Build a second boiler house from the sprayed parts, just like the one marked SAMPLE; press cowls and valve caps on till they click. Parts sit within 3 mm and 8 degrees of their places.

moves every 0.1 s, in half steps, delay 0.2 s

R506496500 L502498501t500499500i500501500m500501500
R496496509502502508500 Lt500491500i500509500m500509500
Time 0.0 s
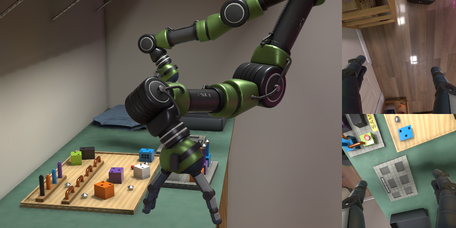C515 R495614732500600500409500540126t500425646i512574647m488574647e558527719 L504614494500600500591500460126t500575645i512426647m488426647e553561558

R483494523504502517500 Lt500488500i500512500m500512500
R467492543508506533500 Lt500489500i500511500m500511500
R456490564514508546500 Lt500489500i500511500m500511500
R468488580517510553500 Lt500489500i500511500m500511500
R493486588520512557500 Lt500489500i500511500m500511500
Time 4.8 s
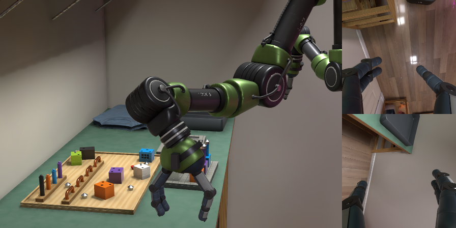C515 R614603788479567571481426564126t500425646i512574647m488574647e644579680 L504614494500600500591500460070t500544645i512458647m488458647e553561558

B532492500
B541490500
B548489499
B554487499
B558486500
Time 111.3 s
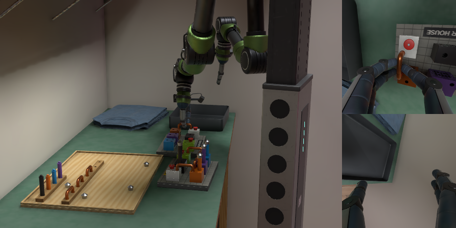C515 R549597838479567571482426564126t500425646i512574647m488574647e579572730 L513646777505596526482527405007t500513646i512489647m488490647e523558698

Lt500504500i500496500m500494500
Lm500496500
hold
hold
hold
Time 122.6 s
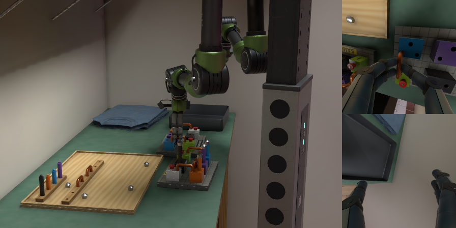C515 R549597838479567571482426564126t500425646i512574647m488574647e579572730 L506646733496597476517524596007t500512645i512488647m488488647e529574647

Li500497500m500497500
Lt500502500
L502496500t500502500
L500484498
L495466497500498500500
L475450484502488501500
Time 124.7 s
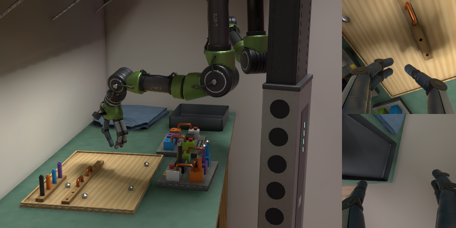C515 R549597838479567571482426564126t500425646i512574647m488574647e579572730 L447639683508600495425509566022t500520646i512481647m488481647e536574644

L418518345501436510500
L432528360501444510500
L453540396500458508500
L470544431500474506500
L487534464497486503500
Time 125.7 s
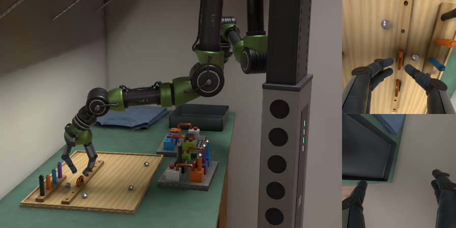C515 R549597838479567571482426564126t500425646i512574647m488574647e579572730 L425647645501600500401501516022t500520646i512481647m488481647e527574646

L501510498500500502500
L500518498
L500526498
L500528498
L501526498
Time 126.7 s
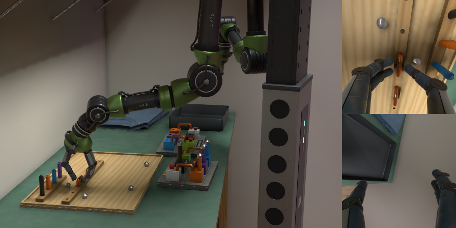C515 R549597838479567571482426564126t500425646i512574647m488574647e579572730 L424653645500600500401500516022t500520646i512481647m488481647e525574646

Lt500495500i500505500m500505500
Lm500506500
Lt500494500i500505500
Lt500494500i500506500m500506500
Lt500494500i500505500m500506500
Lt500494500i500506500m500506500
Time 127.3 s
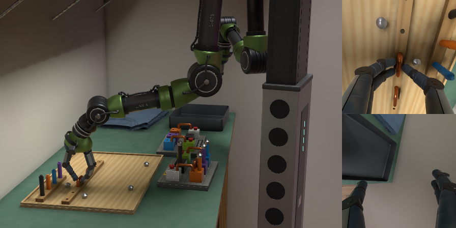C515 R549597838479567571482426564126t500425646i512574647m488574647e579572730 L424654645500600500401500516012t500515646i512486647m488486647e525574646

Lt500498499i500502499m500502499
Lt500494497i500504498m500504498
Lt500491495i500507496m500507496
Lt500489495i500508497m500508496
L502496500m500509497
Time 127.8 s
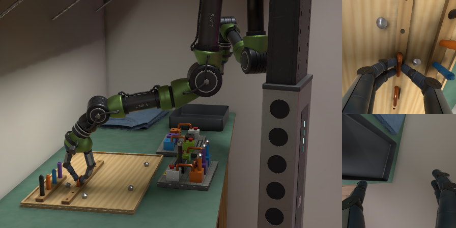C515 R549597838479567571482426564126t500425646i512574647m488574647e579572730 L424654645500600500401500516006t500512646i512488647m488489647e525574646

L502482500i500508497m500509497
L504462501500502500500
L511436510500508500500
L520420524500520500500
L538428554500540500500
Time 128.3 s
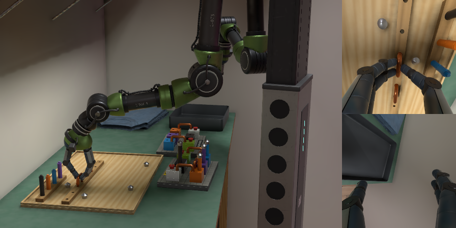C515 R549597838479567571482426564126t500425646i512574647m488574647e579572730 L425651645500600500401500516005t500511645i512488647m488489647e526574646

L556448581500560498500
L569472602500576498500
L575486611500584498500
L578492614501588498500
L581496616501590498500
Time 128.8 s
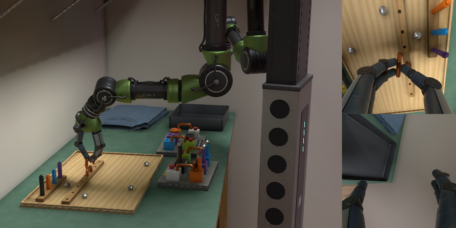C515 R549597838479567571482426564126t500425646i512574647m488574647e579572730 L432640655500600499409500541005t500511645i512488647m488489647e533574646

L579494616502590500500
L581494618502590500500
L579494618502590500500
L579494618501590498500
L581494618501590498500
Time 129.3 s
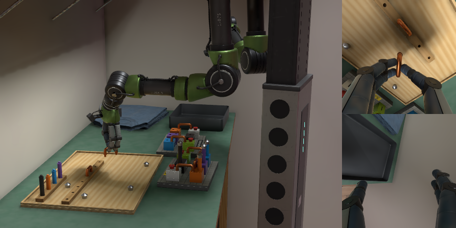C515 R549597838479567571482426564126t500425646i512574647m488574647e579572730 L448639680499600498453501588005t500511645i512488647m488489647e539573644

L581494618500590498500
L581494618500588498500
L579494618500588498500
L579494618501588498500
L579492616501590498500
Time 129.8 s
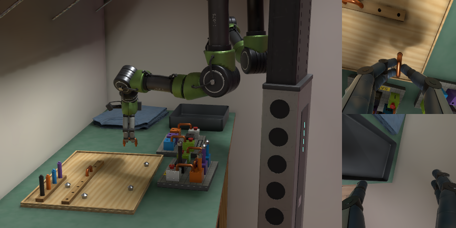C515 R549597838479567571482426564126t500425646i512574647m488574647e579572730 L463637702499600497510503599005t500511645i512488647m488489647e537574643

L581492618501590498500
L581492618500590498500
L581494618500590498500
L581494618500588498500
L581494618500588500500
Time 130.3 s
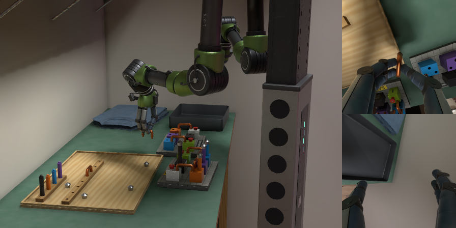C515 R549597838479567571482426564126t500425646i512574647m488574647e579572730 L478636725498600498564504577005t500511645i512488647m488489647e528574648

L581494618500588500500
L581494618500590500500
L581496616500588500500
L574504607500582498500
L568514596500574498500
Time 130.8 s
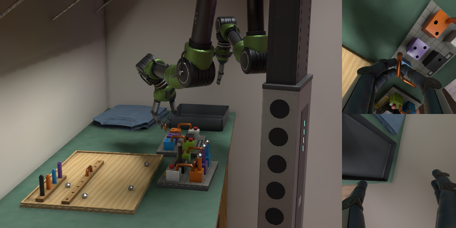C515 R549597838479567571482426564126t500425646i512574647m488574647e579572730 L493636748496600499596505528005t500511645i512488647m488489647e519572665

L551526572501556498500
L535534547502538500500
L520528522
hold
hold
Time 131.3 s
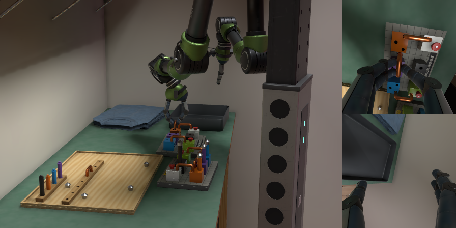C515 R549597839479567571482426564126t500425646i512574647m488574647e579572730 L504640764496600500599504487005t500511645i512488647m488489647e516565685

L501502498
hold
hold
L502502500500502500500
L502504500500504500500t500491497m500509496
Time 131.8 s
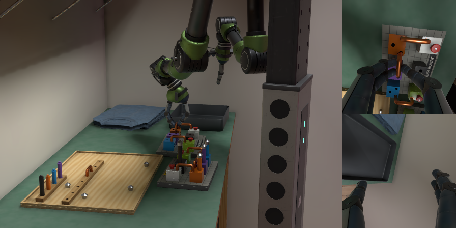C515 R549597838479567571482426564126t500425646i512574647m488574647e579572730 L504641765496600501599504484005t500511645i512488647m488489647e516564687

L503506497
L501508498
L501512498
L501516498
L501516498
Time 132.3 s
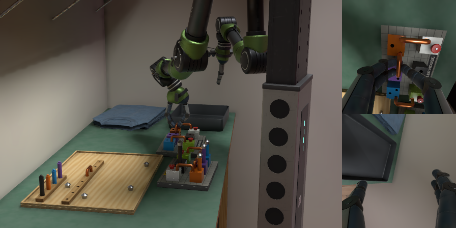C515 R549597839479567571482426564126t500425646i512574647m488574647e579572730 L504642765496600501598504483005t500511646i512488647m488489647e516563688

L501514498
hold
hold
hold
L501500498
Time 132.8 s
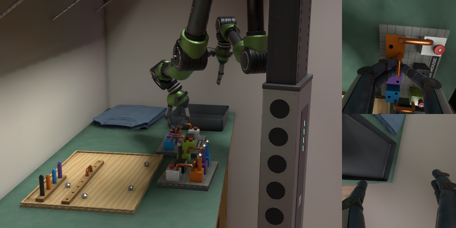C515 R549597838479567571482426564126t500425646i512574647m488574647e579572730 L505646765496600500598504483005t500511646i512488647m488489647e515563689

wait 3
Lt500493497i500506497m500506497
Lt500498499i500502499m500502499
Lt500501500i500499500m500499500
Lt500502500i500498500m500498500
Lt500503500i500497500m500497500
Lt500504500i500496500m500496500
Lt500505500i500496500
Li500498500
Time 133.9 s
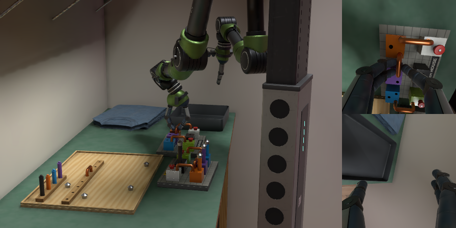C515 R549597838479567571482426564126t500425646i512574647m488574647e579572730 L505646765496600501598504483010t500513646i512486647m488487647e515563689

Lt500502500
hold
L500496498
L499482496
L494466491500498500500
L476450471500490500500
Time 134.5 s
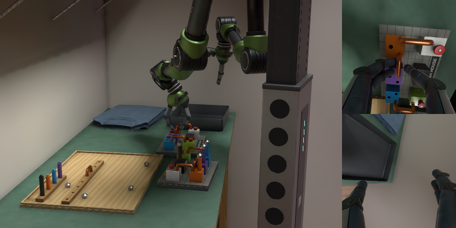C515 R549597838479567571482426564126t500425646i512574647m488574647e579572730 L505646765496600501598504483018t500518646i512483647m488484647e515563689

L453444444500480500500t500503500i500497500m500496500
L420456411500468500500
L394472384500456498500
L377484366500450498500
L372490359500446498500
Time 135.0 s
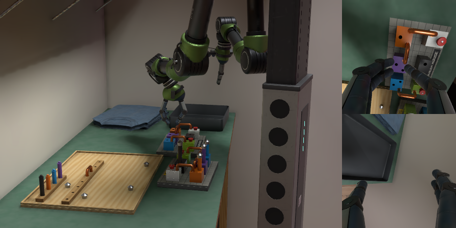C515 R549597839479567571482426564126t500425646i512574647m488574647e579572730 L500639760496600501599504489020t500519646i512482647m488482647e515566681

L369492356500446500500
L369492356500444500500
L366490354500444500500
L366490354498444500500
L366490354498444499500
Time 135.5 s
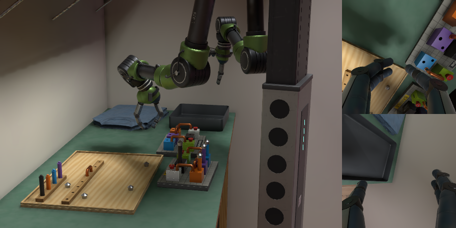C515 R549597838479567571482426564126t500425646i512574647m488574647e579572730 L474635733498600500597502525024t500521646i512480647m488480647e515571663

L366490354498444500500
L366490354500444500500
L366490354500444500500
L364490355500444500500
L364492355498444500500
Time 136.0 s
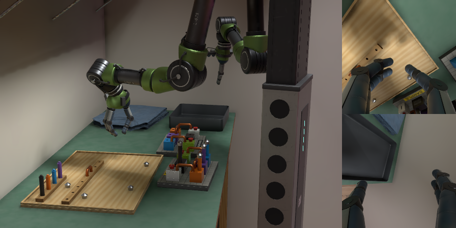C515 R549597838479567571482426564126t500425646i512574647m488574647e579572730 L448634705499600500581501559024t500521646i512480647m488480647e511572656

L364492353498444500500
L366494354498446500500
L374504363500448500500
L389516378500454500500
L417532410500466502500
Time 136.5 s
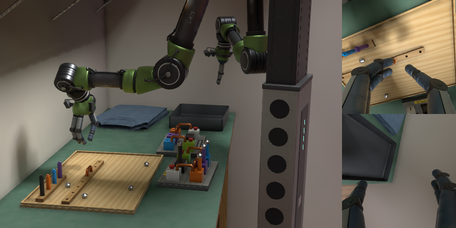C515 R549597838479567571482426564126t500425646i512574647m488574647e579572730 L422632678500600500554500584024t500521646i512480647m488480647e498568651

L448538441499478502500
L474532470499488502500
hold
hold
hold
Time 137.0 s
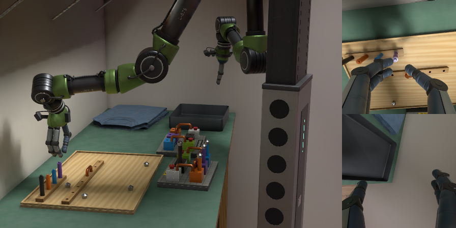C515 R549597838479567571482426564126t500425646i512574647m488574647e579572730 L406638661501600500534499594024t500521646i512480647m488480647e484563646

hold
hold
L502516500
L500532498500500498500
L501546498
L501550498
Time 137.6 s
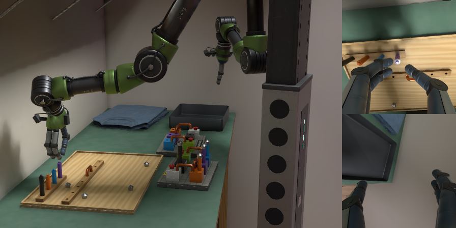C515 R549597838479567571482426564126t500425646i512574647m488574647e579572730 L406639660500600500533500595024t500521646i512480647m488480647e484562645

L502544500
L502534500
hold
hold
hold
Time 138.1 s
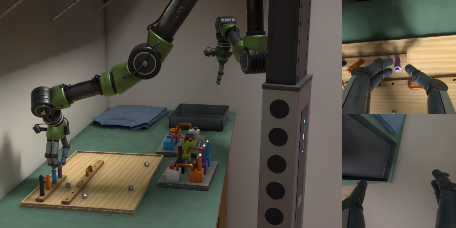C515 R549597838479567571482426564126t500425646i512574647m488574647e579572730 L405648660501600500533500595024t500521646i512480647m488480647e479560645

hold
hold
Lt500494500i500505500m500506500
hold
Lt500494500i500505500m500506500
Lt500494500i500505500m500506500
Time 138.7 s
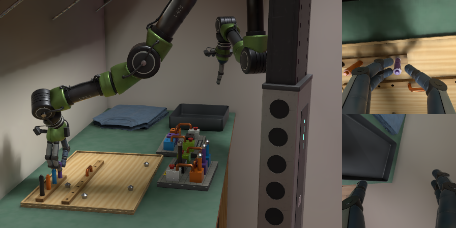C515 R549597838479567571482426564126t500425646i512574647m488574647e579572730 L405649660501600500533500594019t500518646i512482647m488482647e479559645

Lt500494500i500505500m500506500
Lt500494500i500505500m500506500
Lt500494500i500505500m500506500
Lt500498499i500501500m500502499
Lt500495498i500503499m500504498
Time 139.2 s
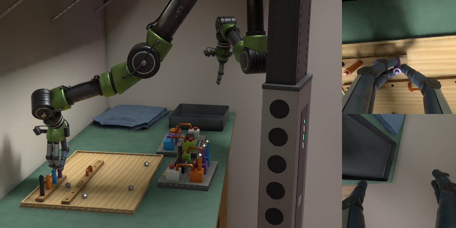C515 R549597838479567571482426564126t500425646i512574647m488574647e579572730 L405649660501600500533500594005t500511647i512489647m488489648e479559645

L502500500t500492495i500505497m500507496
Lt500490495i500507496m500508496
Li500507497
L502488500
L502472500t500492497
L508446506
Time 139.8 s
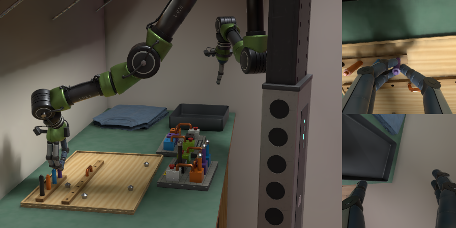C515 R549597838479567571482426564126t500425646i512574647m488574647e579572730 L405649660501600500533500595002t500509645i512489646m488490647e479559645

L517422516
L541418541498500500500
L575434576
L605458605
L625476627498500500500
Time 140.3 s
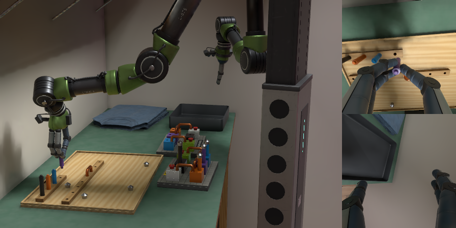C515 R549597838479567571482426564126t500425646i512574647m488574647e579572730 L407639662500600500533500595002t500509645i512489646m488490646e485563646

L633486635
L636490637
L636492637500500500500
L635492635500500500500
L635492635
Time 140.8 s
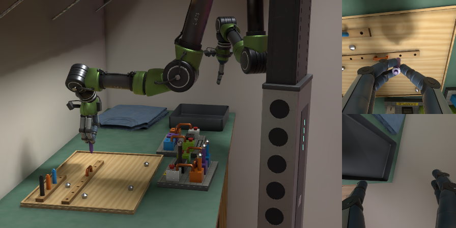C515 R549597838479567571482426564126t500425646i512574647m488574647e579572730 L431634688500600498533502595002t500509645i512489646m488490646e507571651

L634490637500500500500
L634490637500500500500
L634490637
L636492637500500500500
L634492637500500502500
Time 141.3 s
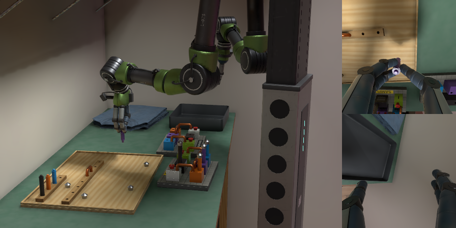C515 R549597838479567571482426564126t500425646i512574647m488574647e579572730 L457632714499600496533504594002t500509645i512489646m488490646e522574651

L636494637
L634494637
L630500632500500500500
L620508622
L597522599
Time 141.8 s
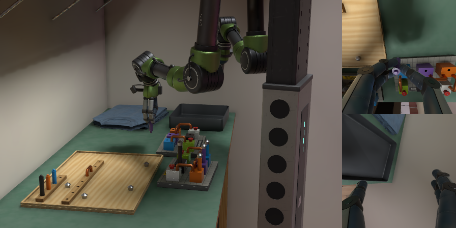C515 R549597838479567571482426564126t500425646i512574647m488574647e579572730 L479631738498600495532505594002t500509645i512489646m488490646e524574654

L569534569
L541534539
L521524517
hold
hold
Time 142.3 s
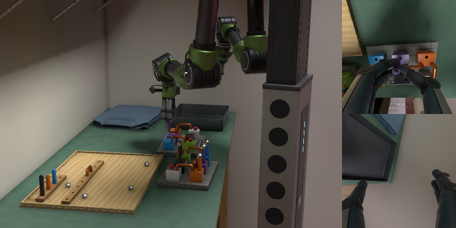C515 R549597839479567571482426564126t500425646i512574647m488574647e579572730 L497636757498600494533506594002t500509645i512489646m488490646e523572662

hold
hold
L501502498
L501504498
L501508498
L501510498
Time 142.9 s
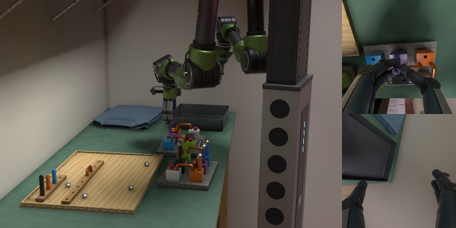C515 R549597838479567571482426564126t500425646i512574647m488574647e579572730 L498637757499600495533505594002t500509645i512489646m488490646e523572663

L501514498
L501516498
L501516498i500508497m500506498
L501516498
hold
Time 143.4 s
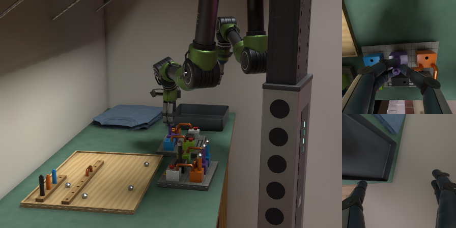C515 R549597838479567571482426564126t500425646i512574647m488574647e579572730 L498639757499600495533505594002t500509645i512489646m488490646e523572663

Lt500494497i500507497
Lt500495498i500506497m500505498
hold
Li500505498
hold
Lt500496499i500504499m500503499
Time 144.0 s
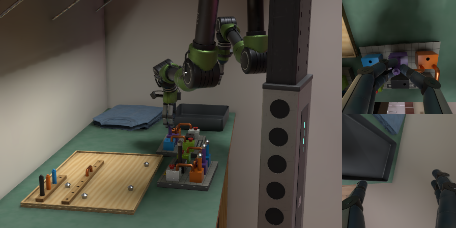C515 R549597838479567571482426564126t500425646i512574647m488574647e579572730 L498641757499600495533505594002t500509645i512489646m488490647e523572664

Lt500499500i500502500m500501500
Lt500501500i500499500m500499500
Lt500502500i500498500m500498500
Lt500503500i500497500m500497500
Lt500504500i500495500m500495500
Lt500507500i500492500m500492500
Li500494500m500494500
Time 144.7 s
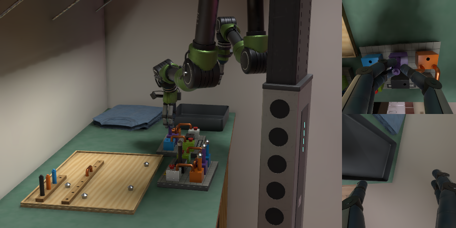C515 R549597838479567571482426564126t500425646i512574647m488574647e579572730 L498641757499600495533505594007t500512645i512487646m488488647e523572664

Li500498500m500497500
Lt500502500
L501496498
L501482498
L499464496
L493436489500506500500
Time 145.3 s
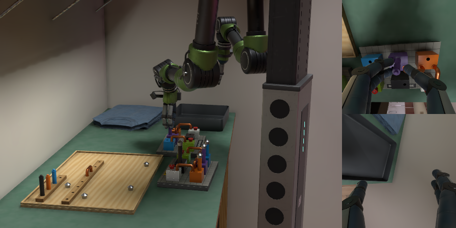C515 R549597838479567571482426564126t500425646i512574647m488574647e579572730 L498641757499600495533505594020t500519646i512482646m488482647e523572664

L483418473498512500500
L456422441497526503500
L428440405493542504500t500501500i500499500m500499500
L407470375489554505500
L397492361489562507500t500501500
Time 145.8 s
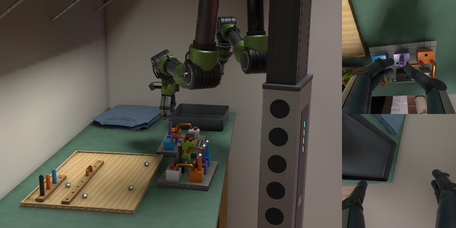C515 R549597839479567571482426564126t500425646i512574647m488574647e579572730 L496630754498600495538506592020t500519646i512482646m488482647e523573661

L391510356489564507500
L391520354490566509500
L391524354490566509500
L392526352490566511500
L392528352493566512500
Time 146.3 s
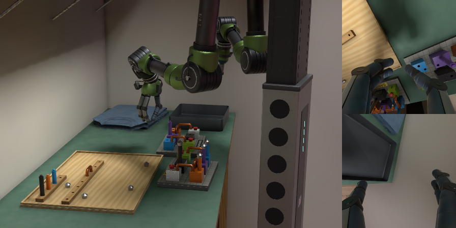C515 R549597838479567571482426564126t500425646i512574647m488574647e579572730 L476628729490599491569513571022t500520646i512481646m488481647e523573654

L392528350494564518500
L392526350495564522500
L392526350496562526500
L392522350496564524500
L392524352493564520500
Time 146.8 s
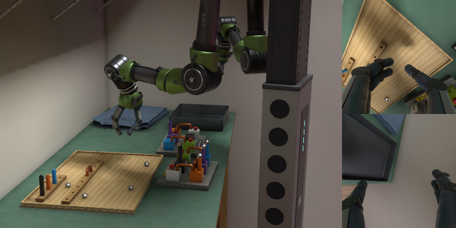C515 R549597838479567571482426564126t500425646i512574647m488574647e579572730 L454633701477597495591523536022t500520646i512481646m488481647e523574651

L402534364490562509500
L415546383489554499500
L440554416490540494500
L462554446495526495500
L482540471
